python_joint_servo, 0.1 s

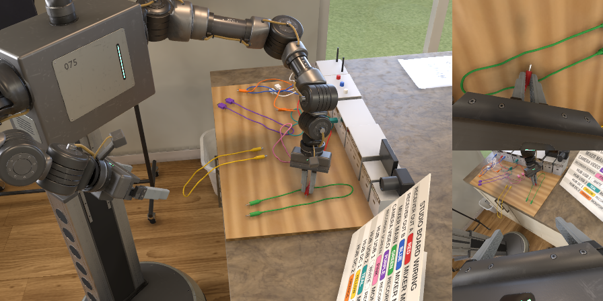R joints -50 130 43 129 -14 18 88, 432 -144 358, 5 75 -66, 100 -6 0, 110. L joints 71 47 -96 82 -60 -2 -127, 542 349 30, 7 -20 -98, -94 -35 1, 11. Torso joints 913. Base. Camera 1078 -602 1028, -52 59 -62, 77 63 -6
right.servo_j([-0.870, 2.273, 0.758, 2.260, -0.248, 0.315, 1.543])
right.gripper.move(0.110)
left.servo_j([1.246, 0.817, -1.669, 1.425, -1.040, -0.039, -2.215])
left.gripper.move(0.011)
torso.move(0.913)
base.move(0.000, 0.000, 0.000)

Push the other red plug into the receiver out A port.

right.servo_j([-0.869, 2.270, 0.757, 2.261, -0.248, 0.315, 1.541])
left.servo_j([1.261, 0.802, -1.662, 1.443, -1.059, -0.049, -2.184])
left.gripper.move(0.008)
